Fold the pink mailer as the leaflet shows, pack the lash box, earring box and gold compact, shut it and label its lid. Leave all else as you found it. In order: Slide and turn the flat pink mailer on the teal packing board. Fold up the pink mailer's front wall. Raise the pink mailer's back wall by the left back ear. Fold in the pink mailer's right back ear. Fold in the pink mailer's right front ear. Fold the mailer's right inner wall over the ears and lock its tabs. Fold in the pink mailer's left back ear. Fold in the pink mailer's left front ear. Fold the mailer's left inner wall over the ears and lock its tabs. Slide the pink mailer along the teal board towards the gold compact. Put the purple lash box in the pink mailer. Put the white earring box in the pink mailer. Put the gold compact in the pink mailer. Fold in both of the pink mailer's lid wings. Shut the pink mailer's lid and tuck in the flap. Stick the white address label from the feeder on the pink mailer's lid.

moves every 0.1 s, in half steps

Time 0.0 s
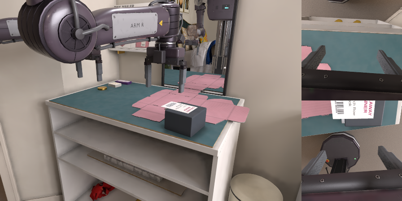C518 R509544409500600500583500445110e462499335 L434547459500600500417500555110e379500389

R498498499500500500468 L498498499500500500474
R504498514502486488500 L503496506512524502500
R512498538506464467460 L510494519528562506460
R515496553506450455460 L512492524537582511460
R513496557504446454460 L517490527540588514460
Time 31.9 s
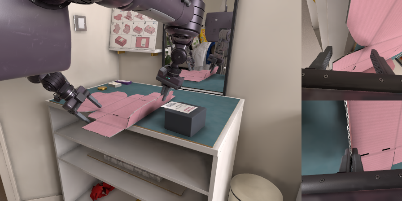C518 R511574472472595516419468549003e519491390 L439586456564574522533448579081e322506435

L512468499492510498500
L508462493489514494500
L509460491488516493500
L511460492488516493500
L513462493488516493460
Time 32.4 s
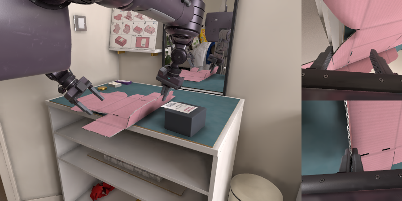C518 R512574472472595516419468549003e519491390 L441575455569572505541455579072e322501439

L503462490487516495460
L497464489488514496460
L496478491493508496472
hold
hold
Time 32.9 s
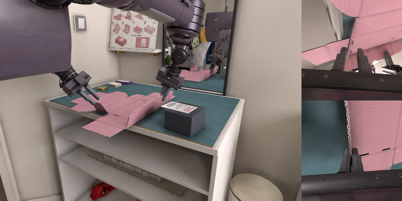C518 R512573472472595516419468549003e519491390 L441570453571570494547459579022e322497441

L501500498500500500478
hold
hold
L499498497
hold
hold
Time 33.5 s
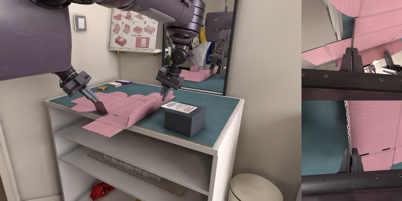C518 R511574472472595516419468549003e519491390 L441570453571570493547459578002e322498441

L507494495507500513500
L514490491514500525500
L517490489518500530500
L517492489519502528500
L518492487517502527500
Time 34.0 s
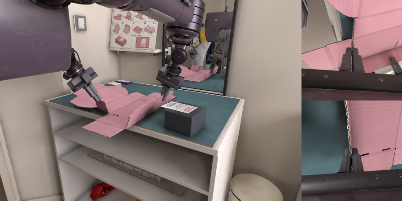C518 R512574472472595516419468549003e519490390 L444568452553585504557461573002e331507445

L519494485516500529500
L521494486518502530500e608534548
R498498495502504501500 L518494491517506527500e603506553
R499500486500520500500 L505496521511522517500e542472540
R500498475500536500500 L489498551503538506500e476444524
